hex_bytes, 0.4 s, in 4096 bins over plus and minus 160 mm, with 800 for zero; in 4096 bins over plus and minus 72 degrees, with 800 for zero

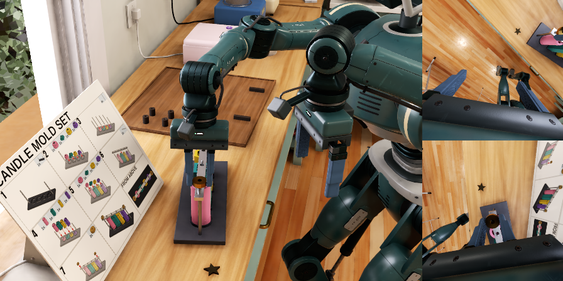R -22 629 898, -1 99 -17, -100 0 5, 28. L 175 502 747, 0 100 0, -25 0 97, 110. Base. Camera 786, 0 51 86, 100 0 0

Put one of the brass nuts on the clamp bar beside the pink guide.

80082B823800800800D80800800800800800800000800800800
